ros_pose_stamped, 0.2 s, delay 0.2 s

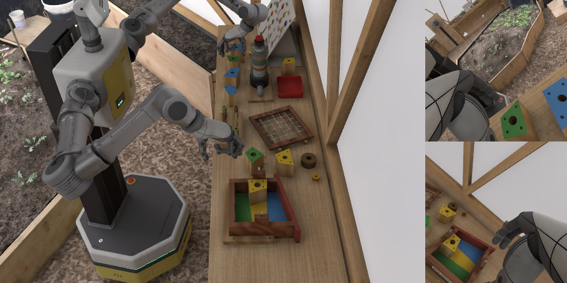R 612 -383 342, 0 0 -100, 94 34 0, 66, tips 12 10 134, 25 92 135, 7 92 135, -11 43 71. L 447 487 109, 0 0 -100, 98 19 0, 78, tips 11 -4 134, 26 -99 136, 6 -98 135, -11 -44 71. Base. Camera 888 -1271 1268, -23 69 -69, 97 25 -7
right_pose: {position: {x: 0.6124, y: -0.3826, z: 0.3425}, orientation: {x: -0.572, y: -0.820, z: -0.001, w: 0.002}}
right_gripper: {position: 0.0655}
right_thumb: {thumb_x: 0.0120, thumb_y: 0.0101, thumb_z: 0.1338}
right_index: {index_x: 0.0252, index_y: 0.0919, index_z: 0.1354}
right_middle: {middle_x: 0.0067, middle_y: 0.0918, middle_z: 0.1350}
right_ring: {ring_x: -0.0109, ring_y: 0.0435, ring_z: 0.0711}
left_pose: {position: {x: 0.4470, y: 0.4870, z: 0.1095}, orientation: {x: -0.636, y: -0.772, z: -0.001, w: 0.001}}
left_gripper: {position: 0.0776}
left_thumb: {thumb_x: 0.0110, thumb_y: -0.0044, thumb_z: 0.1341}
left_index: {index_x: 0.0255, index_y: -0.0988, index_z: 0.1360}
left_middle: {middle_x: 0.0064, middle_y: -0.0977, middle_z: 0.1352}
left_ring: {ring_x: -0.0107, ring_y: -0.0436, ring_z: 0.0714}
base: {forward: 0.0000, left: 0.0000, turn_left: 0.000}

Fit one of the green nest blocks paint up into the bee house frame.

right_pose: {position: {x: 0.6122, y: -0.3829, z: 0.3425}, orientation: {x: -0.572, y: -0.820, z: 0.000, w: 0.002}}
right_gripper: {position: 0.0658}
right_thumb: {thumb_x: 0.0115, thumb_y: 0.0098, thumb_z: 0.1338}
right_middle: {middle_x: 0.0067, middle_y: 0.0920, middle_z: 0.1350}
right_ring: {ring_x: -0.0109, ring_y: 0.0436, ring_z: 0.0708}
left_pose: {position: {x: 0.4430, y: 0.4962, z: 0.0896}, orientation: {x: -0.639, y: -0.769, z: 0.000, w: 0.002}}
left_gripper: {position: 0.0779}
left_thumb: {thumb_x: 0.0107, thumb_y: -0.0043, thumb_z: 0.1341}
left_index: {index_x: 0.0256, index_y: -0.0986, index_z: 0.1360}
left_middle: {middle_x: 0.0064, middle_y: -0.0979, middle_z: 0.1353}
left_ring: {ring_x: -0.0107, ring_y: -0.0436, ring_z: 0.0717}
base: {forward: 0.0001, left: 0.0000, turn_left: -0.001}
